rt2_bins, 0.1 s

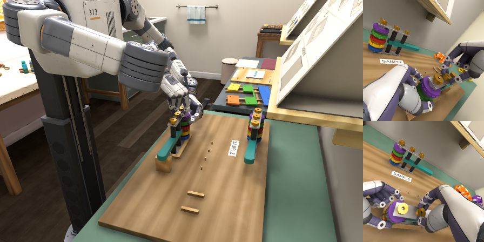R 371 33 160, 0 0 -100, 96 -27 0, 16, tips 13 30 124, 24 60 125, 7 62 125, -10 41 58, -21 40 52. L 370 89 102, -23 -91 -34, -97 24 0, 31, tips 16 -16 125, 16 -78 125, 6 -45 63, -10 -43 56, -22 -42 51. Base. Camera 687 -747 567, -32 83 -46, 93 36 -1

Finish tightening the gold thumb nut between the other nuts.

0 128 128 128 128 128 128 249 126 118 131 129 133 130 129 133 130 128 128 128 128 128 129 128 128 128 128 128 128 214 128 128 128 128 128 128 128 128 128 128 128 128 128 128 128 128 128 128
